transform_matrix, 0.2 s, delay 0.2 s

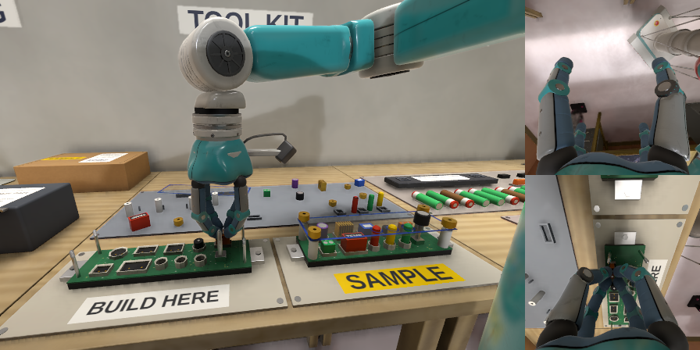R 376 -227 897, 1 0 -100, -11 99 0, 7, tips 0 -10 123, 11 0 123, 0 11 123, -11 0 123. L 311 398 1148, 0 0 -100, 0 -100 0, 126, tips 0 73 123, 73 0 123, 0 -73 123, -73 0 123. Base. Head -46 17. Camera 142 -67 1058, 67 -69 -29, -72 -70 0
right matrix: -0.994 -0.108 0.011 0.376 -0.108 0.994 -0.001 -0.227 -0.011 -0.002 -1.000 0.897; gripper: 0.007; thumb: 0.000 -0.010 0.123; index: 0.011 0.000 0.123; middle: 0.000 0.011 0.123; ring: -0.011 0.000 0.123
left matrix: 1.000 -0.001 -0.002 0.311 -0.001 -1.000 0.000 0.398 -0.002 0.000 -1.000 1.148; gripper: 0.126; thumb: 0.000 0.073 0.123; index: 0.073 0.000 0.123; middle: 0.000 -0.073 0.123; ring: -0.073 0.000 0.123
base: 0.000 0.000 0.000
head: -0.799 0.297

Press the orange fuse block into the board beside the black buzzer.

right gripper: 0.000; thumb: 0.000 -0.004 0.123; index: 0.005 0.000 0.123; middle: 0.000 0.004 0.123; ring: -0.004 0.000 0.123
left matrix: 1.000 -0.002 -0.001 0.311 -0.002 -1.000 0.000 0.398 -0.001 0.000 -1.000 1.148
